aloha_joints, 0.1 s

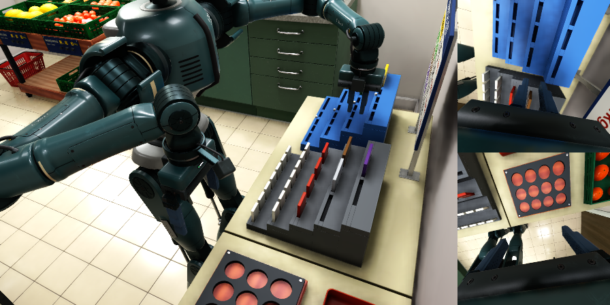R joints 137 89 -124 132 -80 100 -136, 299 -348 283, 0 0 -100, 0 -100 0, 110. L joints 89 44 -93 96 -91 86 -39, 487 208 197, 0 0 -100, 100 -1 0, 22. Torso joints 475. Base. Camera 589 -691 756, -41 66 -63, 89 45 -10
[1.549, 0.773, -1.619, 1.674, -1.589, 1.508, -0.677, 0.20, 2.395, 1.555, -2.158, 2.311, -1.401, 1.738, -2.375, 1.00, 0.475, 0.000, 0.000, 0.000]

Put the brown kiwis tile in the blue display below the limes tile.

[1.558, 0.640, -1.638, 1.633, -1.581, 1.492, -0.584, 0.20, 2.395, 1.556, -2.158, 2.311, -1.401, 1.738, -2.376, 1.00, 0.475, 0.000, 0.000, 0.000]
